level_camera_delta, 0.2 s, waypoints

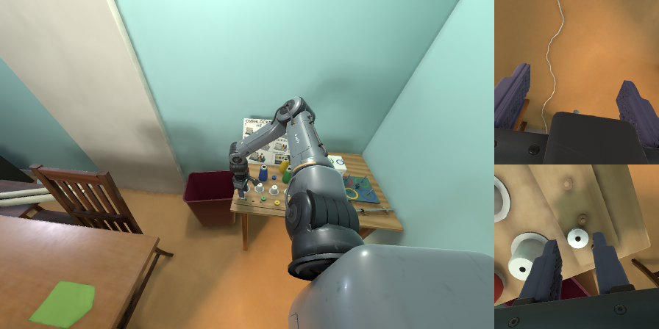R -21 741 548, 6 100 -2, -38 0 -92, 35. L -302 790 -54, 0 100 0, 7 0 100, 94. Base. Head -86 44. Camera 799, 0 69 72, 100 0 0

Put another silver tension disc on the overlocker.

R500510499500500500500 L500500500 B500500500
